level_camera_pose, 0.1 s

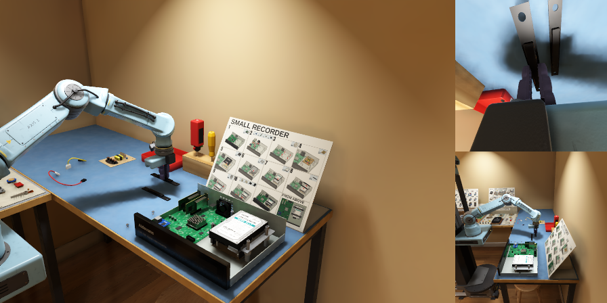R -225 592 1249, 0 100 0, -64 0 -77, 11. Base. Camera 656, 1 37 93, 100 -2 0
R444648562500600500436500423011 B500500500

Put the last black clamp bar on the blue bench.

R443652563500600500436500423000
